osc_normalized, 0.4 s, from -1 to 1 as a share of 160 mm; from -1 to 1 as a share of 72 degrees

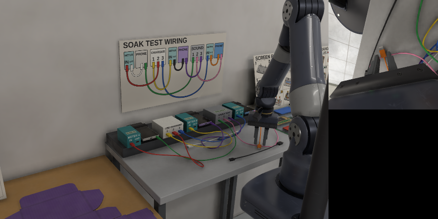R 357 -150 28, 0 0 -100, 78 63 0, 22. Base. Camera -379 798 591, 78 -51 -35, -54 -84 1

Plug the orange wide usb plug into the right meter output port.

[0.005, 0.000, -0.063, 0.000, 0.002, 0.001, 0.99, 0.000, 0.000, 0.000]
